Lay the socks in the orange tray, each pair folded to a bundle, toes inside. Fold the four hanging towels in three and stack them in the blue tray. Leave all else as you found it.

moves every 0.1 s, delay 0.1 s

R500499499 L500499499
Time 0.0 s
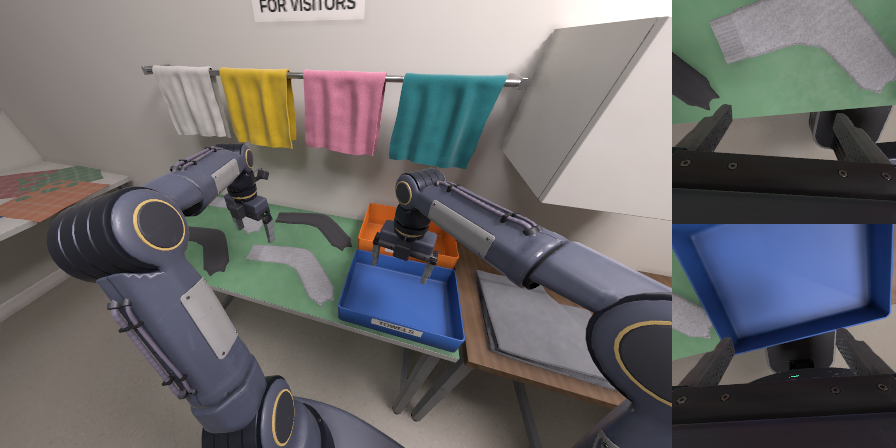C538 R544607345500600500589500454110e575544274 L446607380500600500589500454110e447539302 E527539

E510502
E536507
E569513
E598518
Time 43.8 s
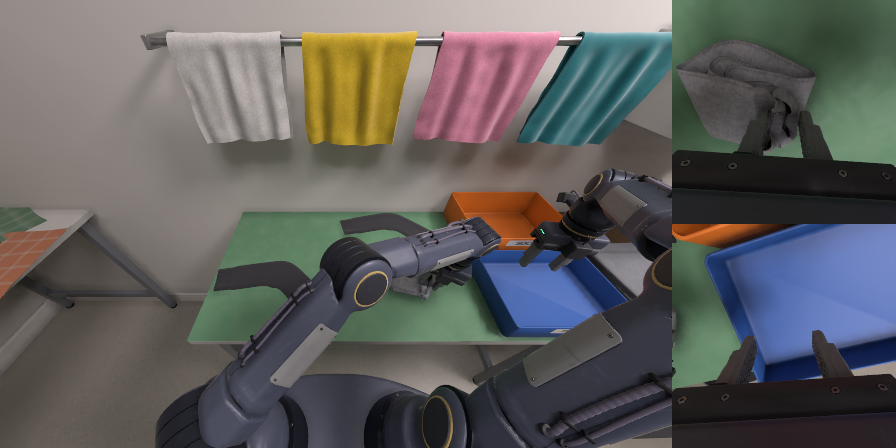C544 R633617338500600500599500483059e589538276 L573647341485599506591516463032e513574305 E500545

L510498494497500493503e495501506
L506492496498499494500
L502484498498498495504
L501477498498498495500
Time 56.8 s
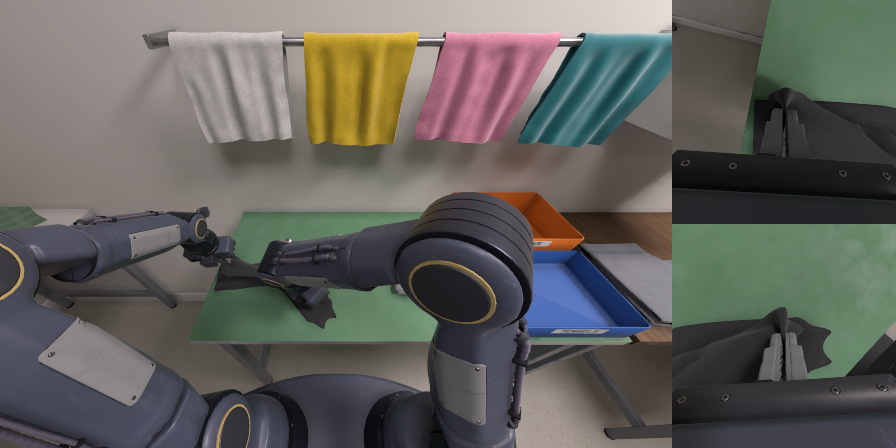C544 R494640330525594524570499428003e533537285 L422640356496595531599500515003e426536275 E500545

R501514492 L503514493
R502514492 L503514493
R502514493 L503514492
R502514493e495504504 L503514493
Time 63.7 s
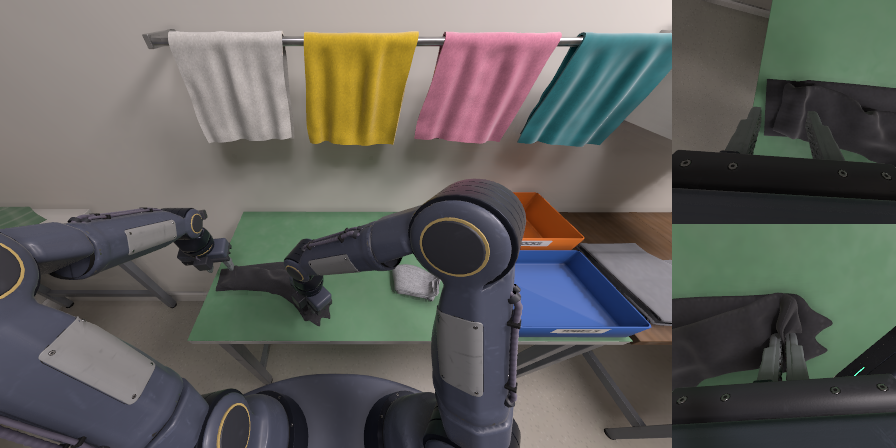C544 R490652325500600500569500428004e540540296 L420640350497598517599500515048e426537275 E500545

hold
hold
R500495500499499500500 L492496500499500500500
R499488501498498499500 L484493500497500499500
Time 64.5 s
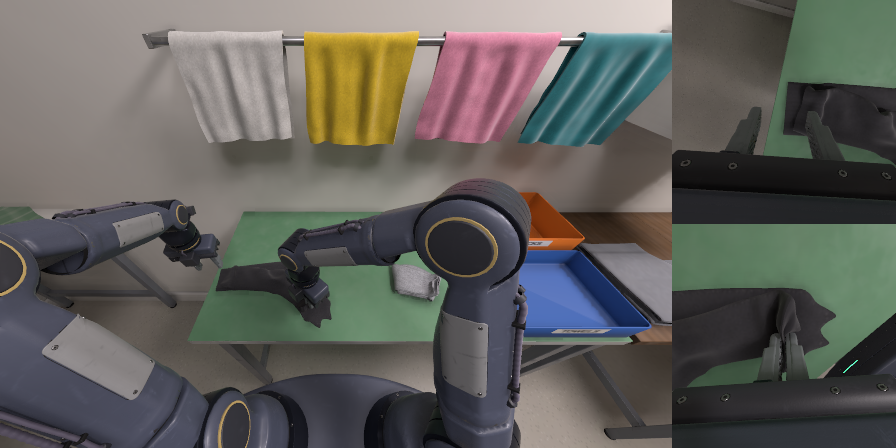C544 R488645326503600498572497431004e541539295 L412637350498599513599500515048e425537276 E500545

R495487505498497498500 L487495499497500500500
R494488506498496497500 L487495499497500500500
R493488507498496497500 L488495499
R491488509497495497500 L488495499498500500500
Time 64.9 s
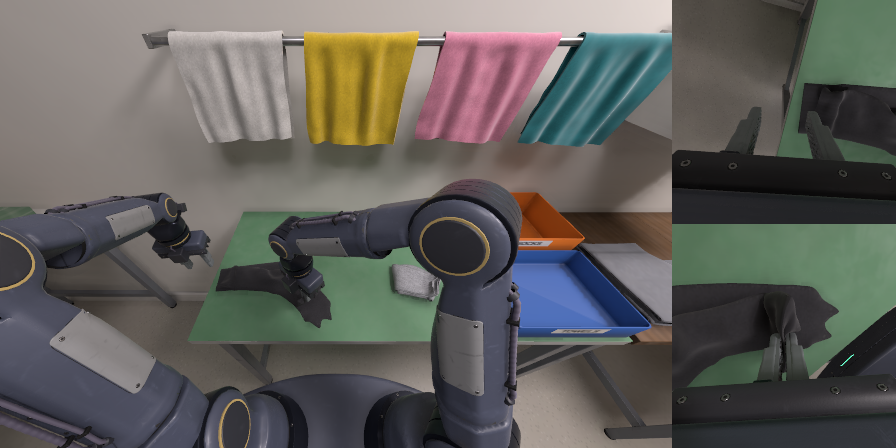C544 R486640328506600495575492434004e540540296 L406635350499600508599500515048e424538278 E500545

R489489510497495497500 L489496498498500500500
R488491511498496497500 L490496499497500500500
R488493511498496498500 L493497498
R487495510498496498500 L495498499498500500500
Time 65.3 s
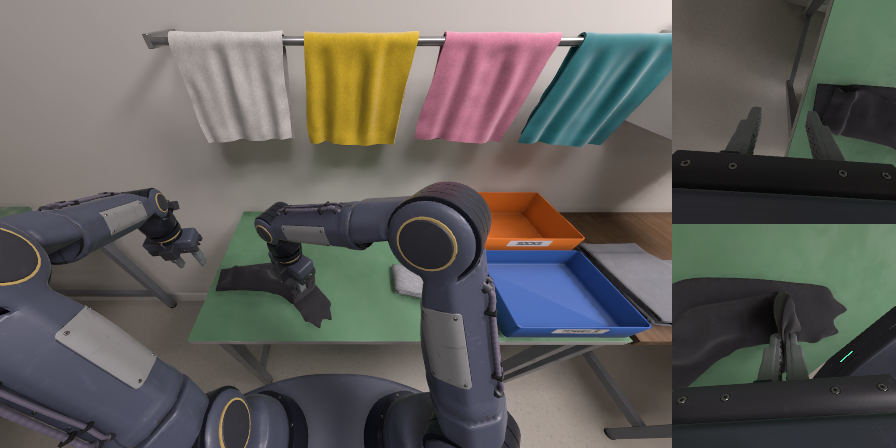C544 R481636333511599492578487439004e535543299 L401633349499600505599500515048e423539279 E500545

R487498510498496497500 L496498499498500500500
R486501509498495497500 L497499499
R485503509498495497500 L498499499499500500500
R483503509499495497500 L499499499499500500500
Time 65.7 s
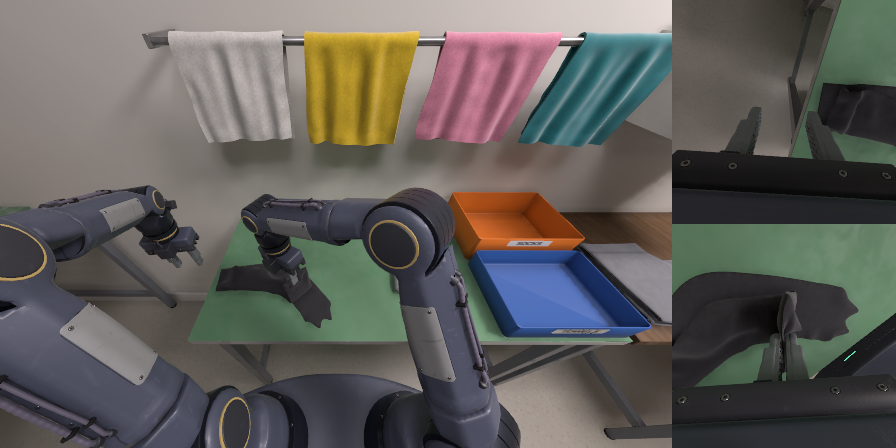C544 R475636337515598490582481445004e529548303 L400633349499600503599500515048e422539280 E500545

R483504509499495497500 L500499499499500500500
R484506508498495497500 L500499499499500500500
R485507507498495497500 L500499499499500500500
R486507507498495497500 L500499499499500499500
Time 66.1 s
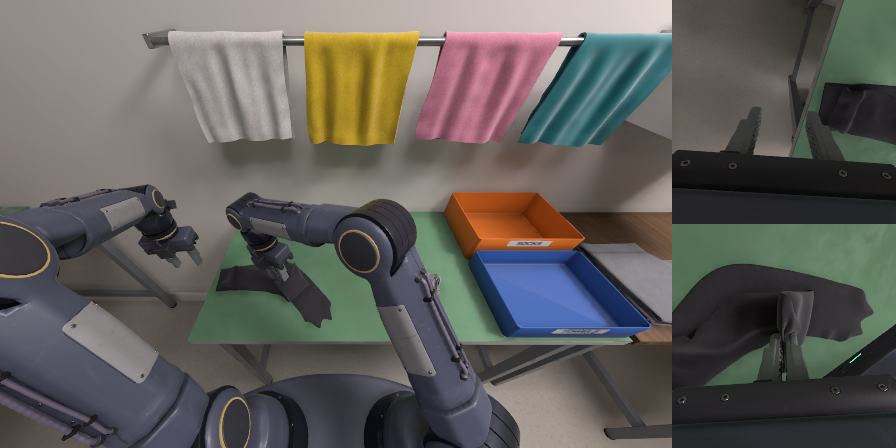C544 R468638341521597488584476452004e520556307 L399633349499600501599500515048e422540281 E500545

R488507506499496498500
R489509505499497498500 L501499500499500500500
R490511504499497498500
R490513504499498498500
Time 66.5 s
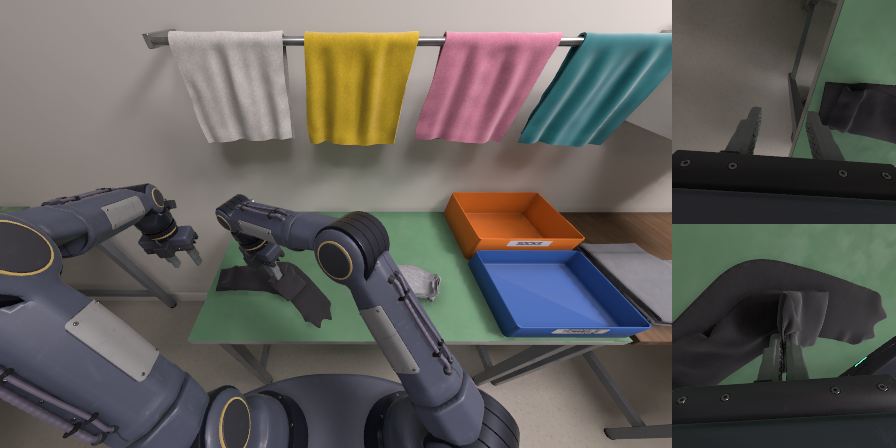C544 R462642344525596487586472457004e512564309 L399633349500600500599500515048e422540282 E500545

R492514504499498498500
R493514503500497498500
R496510501500498499500
hold
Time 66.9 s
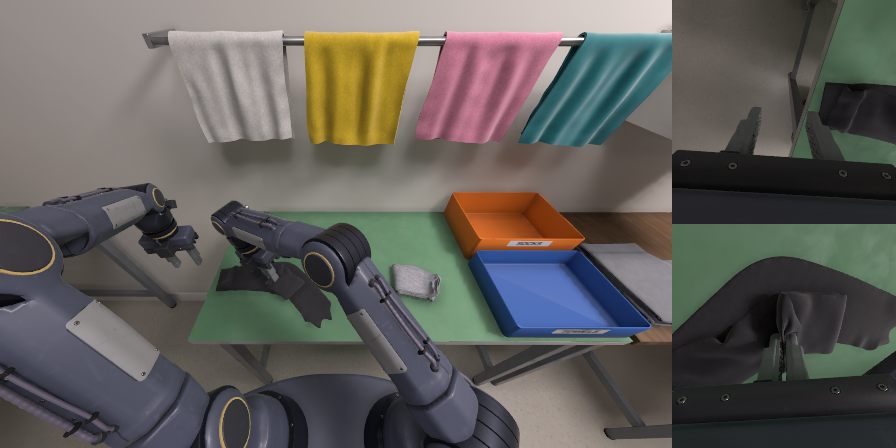C544 R459647345529595487586469460004e506572311 L399633349500600500599500515048e422540282 E500545

R501499500
hold
R501499500500500500510
R501501500500500500506
R500502500500500500516
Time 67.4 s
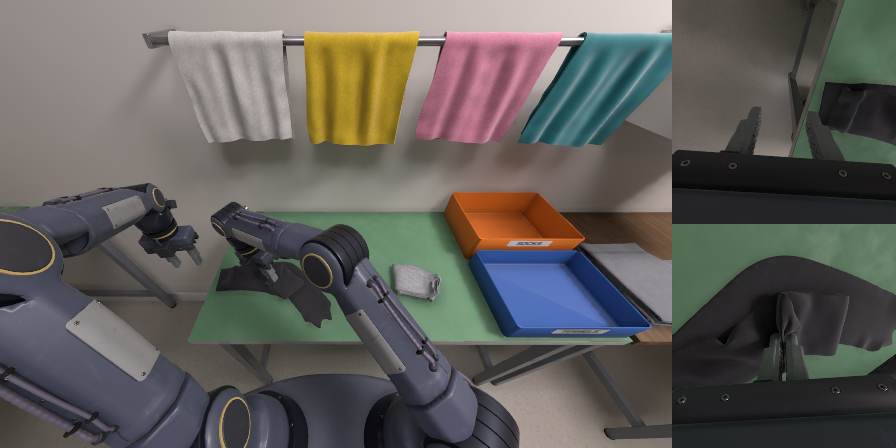C544 R459648346528595487586469460004e506573311 L399633349500600500599500515048e422540282 E500545

R499502500
R498501500500500500515
R497501501
R496500502500500500509
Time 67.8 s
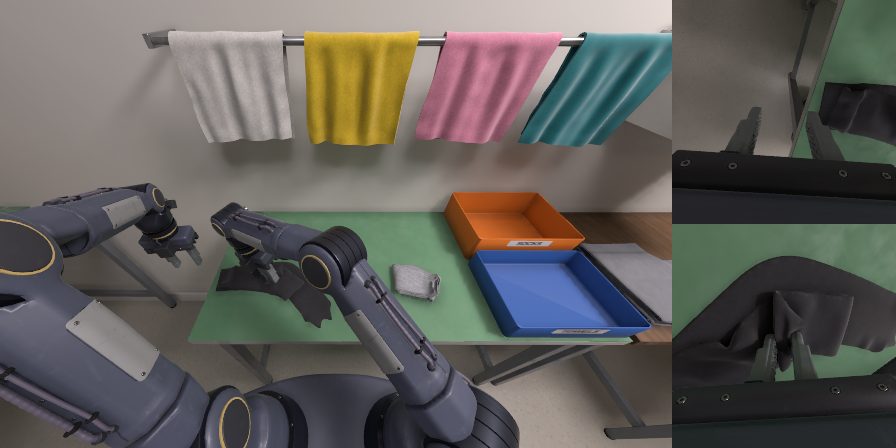C544 R458649346528595487586469460022e505574311 L399633349500600500599500515048e422540282 E500545

R494500503
R492500503500500501500
R489500504502500503500
R487500505503500505500
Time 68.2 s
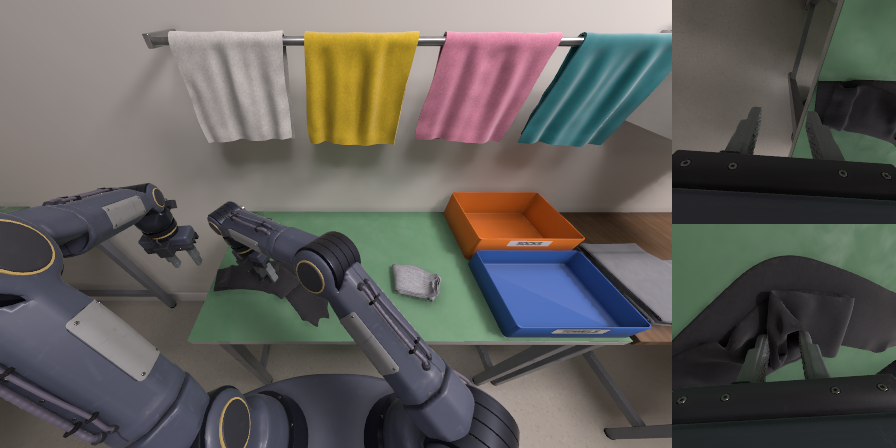C544 R455649347528595487586469460031e502578311 L399633349500600500599500515048e422540282 E500545

R487499505503500507500
R490497504503500507503
R495490503503501506500
R498483501503502505504
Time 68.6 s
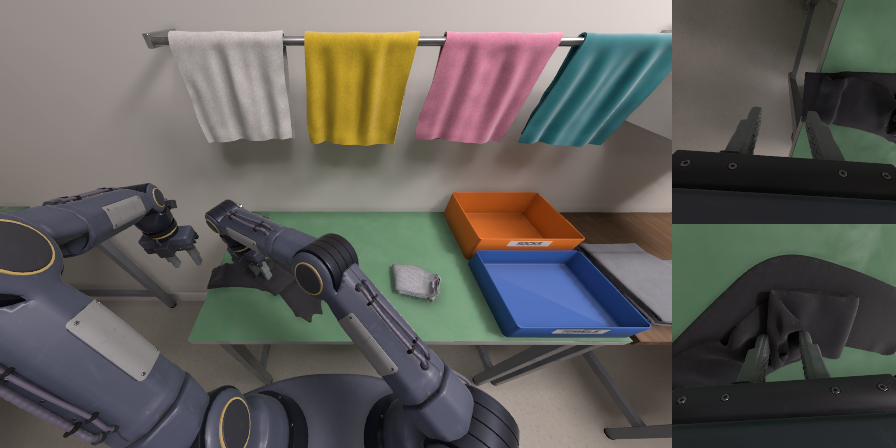C544 R450649350520597491588478459031e502579311 L399633349500600500599500515048e422540282 E500545

R500478499502502505500
R502477498502502504505
R507483496502504504500
R513490493502506503500e520477499
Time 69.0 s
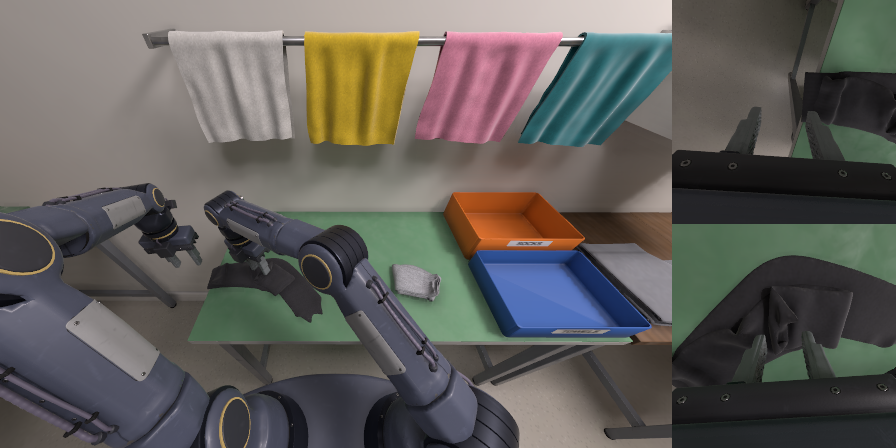C544 R449641350513599493588485456037e506572310 L399633349500600500599500515048e422540282 E500545

R522495488502506502500
R529496484502506502503 L501499499
R535496479501506503500
R540496477501507503500
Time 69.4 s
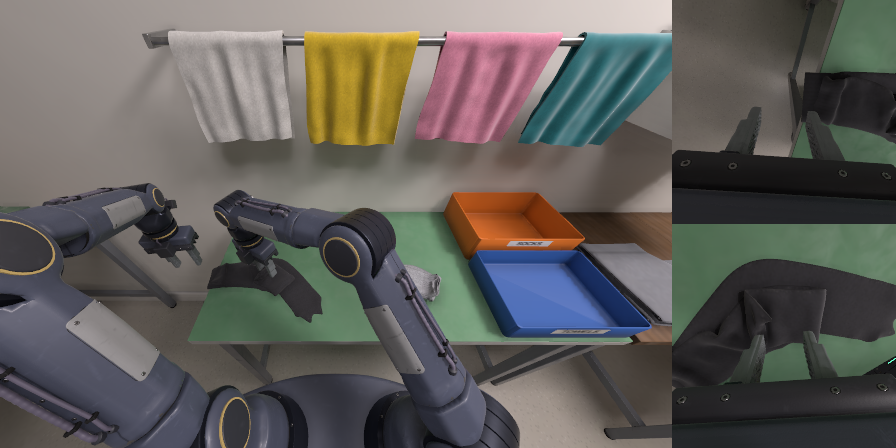C544 R457639346509599495585490448040e516560308 L399633349500600500599500515048e422540282 E500545

R541497477501507502500
R541497476501506502503
R538498476501506502500
R533499477502506502500
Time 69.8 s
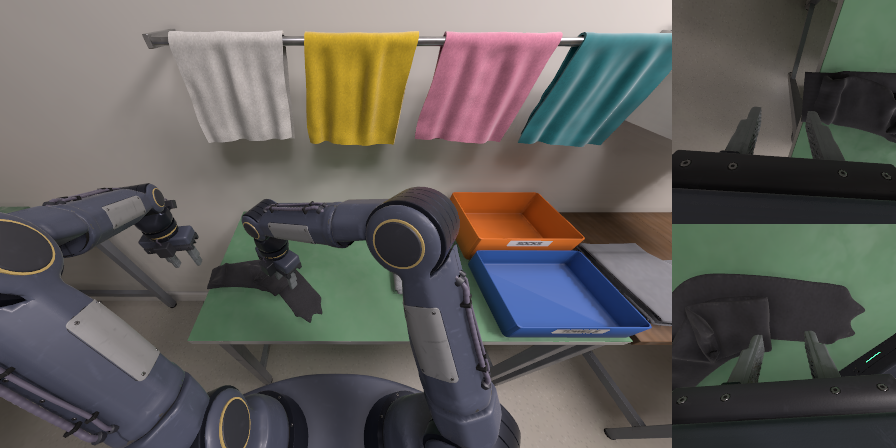C544 R473638337505600497580494440043e532546302 L399633349500600500599500515048e422540282 E500545

R528501480501506502500
R524504482501505501500
R522509483501504501500
R520512482501504501500
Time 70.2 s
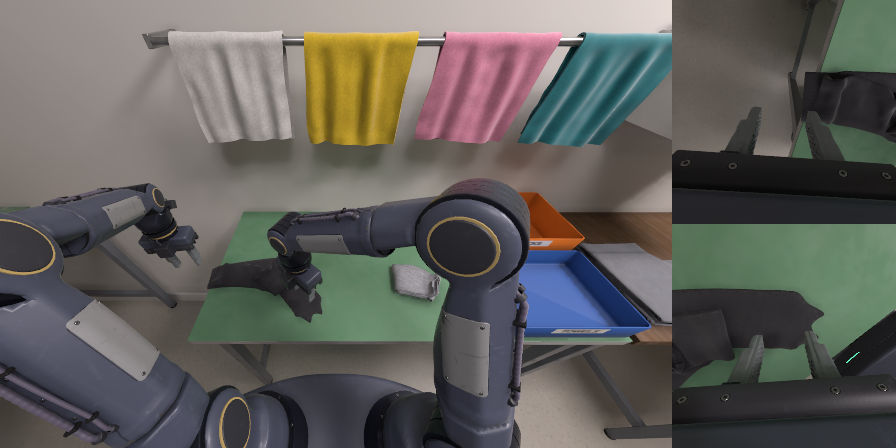C544 R485638328502600498575498434043e542539295 L399633349500600500599500515048e422540283 E500545

R519514482501505501500
R517515483501505501500
R511510489
hold
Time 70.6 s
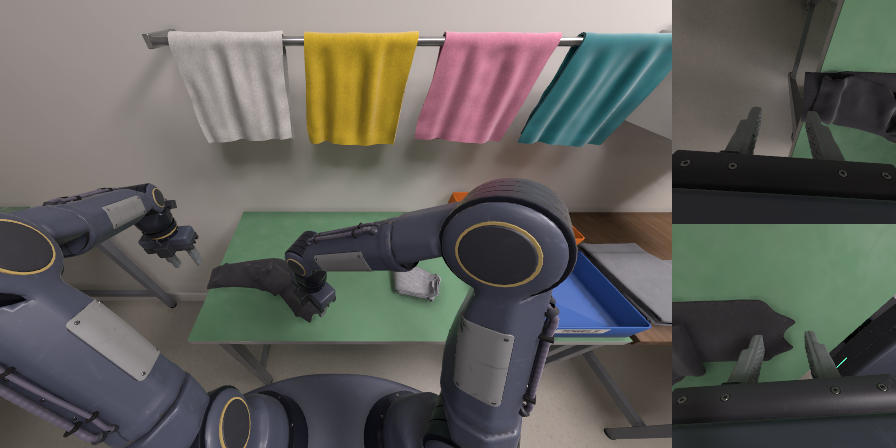C544 R493644322500600500570500429043e546537291 L399633349500600500599500515048e422540283 E500545

R501500499
hold
R499500500500500500496
R493502504500501500500
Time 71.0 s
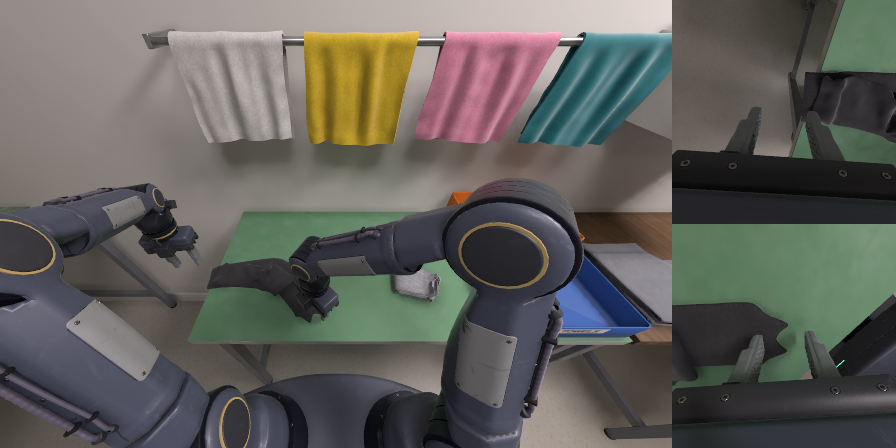C544 R494645321500600500570500428043e546536291 L399633349500600500599500515048e422540283 E500545

R486504508500502500492
R483505510500503500500
R484506509
R490508505
